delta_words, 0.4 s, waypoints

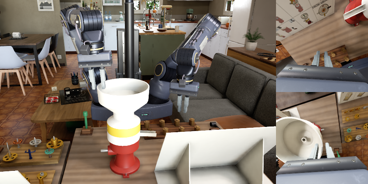R -140 272 772, 7 100 -1, -100 7 3, 24. L 190 411 870, 0 100 0, -92 0 39, 14. Base. Camera 614, 0 36 93, 100 0 0

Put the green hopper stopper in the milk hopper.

R left 13 up 42 away 27 tipnear 2 ccw 11 open 21 L right 0 B500500500
